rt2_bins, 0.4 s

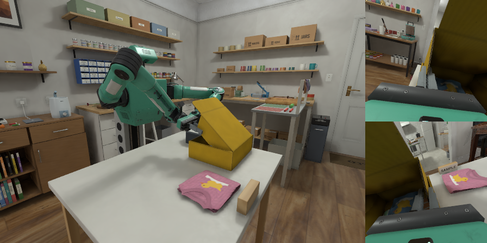R 607 -78 150, 96 -5 -29, -9 -99 -11, 13. L 603 181 140, 100 5 0, 5 -100 4, 2. Base. Camera 1035 -760 401, -61 76 -25, 78 63 0

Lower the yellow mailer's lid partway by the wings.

0 128 128 128 128 126 128 206 128 128 128 128 128 128 255 128 128 128
